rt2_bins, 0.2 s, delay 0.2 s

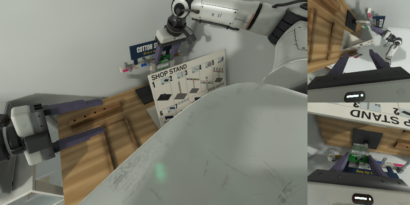R 493 -504 220, 33 -10 -94, 28 96 0, 75. L 394 -94 251, -11 -92 -38, 24 -39 89, 85. Base. Head -46 50. Camera 124 -55 574, 45 -46 -76, -72 -70 0

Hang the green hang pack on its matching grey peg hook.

0 128 128 130 128 128 128 89 128 128 128 128 128 128 86 128 128 128 128 128
